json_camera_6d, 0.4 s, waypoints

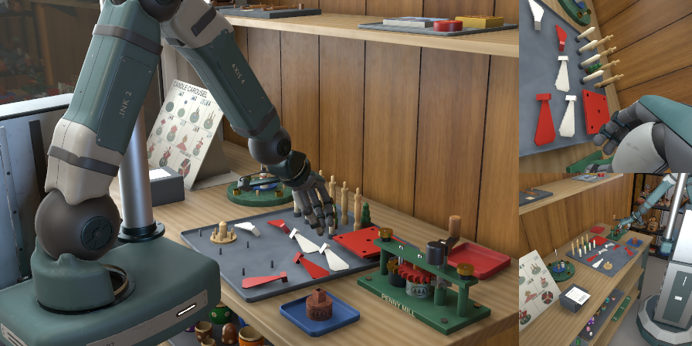R 125 103 1268, 36 91 19, 40 -34 85, 23, tips 15 28 124, 24 66 126, 6 66 125. Base. Camera 637, -3 -95 -31
{"arm": {"position": [0.125, 0.103, 1.268], "rotation": [-0.843, 0.228, 0.487, 0.401, -0.337, 0.852], "gripper": 0.023, "thumb": [0.015, 0.028, 0.124], "index": [0.024, 0.066, 0.126], "middle": [0.006, 0.066, 0.125]}, "base": [0.000, 0.000, 0.000]}

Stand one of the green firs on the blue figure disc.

{"arm": {"position": [0.153, 0.066, 1.430], "rotation": [-0.893, 0.270, 0.361, 0.255, -0.357, 0.898], "gripper": 0.023, "thumb": [0.015, 0.028, 0.124], "index": [0.024, 0.066, 0.125], "middle": [0.006, 0.066, 0.125]}, "base": [0.000, 0.000, 0.001]}
